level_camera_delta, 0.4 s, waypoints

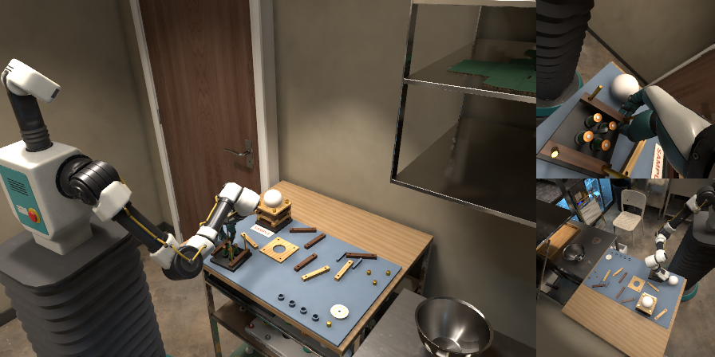R -193 924 1209, 2 100 0, -81 1 58, 12, tips 15 34 124, 24 60 125, 6 61 125, -10 42 56, -22 41 51. Base. Camera 983, -2 48 87, 100 5 0

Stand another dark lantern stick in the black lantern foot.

R499512499500500500488t503510497i499496499m500495498r500499501l501500501 B500500500
